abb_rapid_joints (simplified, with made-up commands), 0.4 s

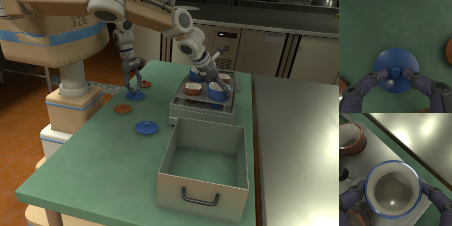R joints 99 3 -125 54 -26 14 -156, 623 -38 953, 44 43 -79, 70 -72 0, 81, tips 0 -52 146, 0 45 147. L joints 98 -9 -125 127 -63 -28 -64, 253 88 837, 24 -6 -97, -27 -96 -1, 21, tips 0 19 146, 0 -19 147. Torso joints 518. Base. Camera 642 -928 1343, -19 85 -50, 97 25 6
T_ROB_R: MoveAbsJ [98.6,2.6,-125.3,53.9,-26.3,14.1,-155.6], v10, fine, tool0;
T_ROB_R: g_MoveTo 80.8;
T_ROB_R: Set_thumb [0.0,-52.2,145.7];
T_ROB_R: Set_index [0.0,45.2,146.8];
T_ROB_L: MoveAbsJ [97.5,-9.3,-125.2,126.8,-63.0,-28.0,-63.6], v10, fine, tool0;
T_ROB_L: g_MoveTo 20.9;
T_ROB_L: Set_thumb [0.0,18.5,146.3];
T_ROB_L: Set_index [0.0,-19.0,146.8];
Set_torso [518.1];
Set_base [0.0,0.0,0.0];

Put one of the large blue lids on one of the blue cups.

T_ROB_R: MoveAbsJ [105.2,6.4,-123.1,65.3,-29.9,11.1,-152.6], v150, fine, tool0;
T_ROB_R: g_MoveTo 109.5;
T_ROB_R: Set_thumb [0.0,-62.8,145.8];
T_ROB_R: Set_index [0.0,61.8,146.8];
T_ROB_L: MoveAbsJ [96.2,-9.3,-126.1,125.9,-62.6,-29.1,-64.4], v20, fine, tool0;
T_ROB_L: g_MoveTo 0.0;
T_ROB_L: Set_thumb [0.0,2.9,140.2];
T_ROB_L: Set_index [0.0,2.4,138.6];
Set_base [0.1,0.1,0.0];
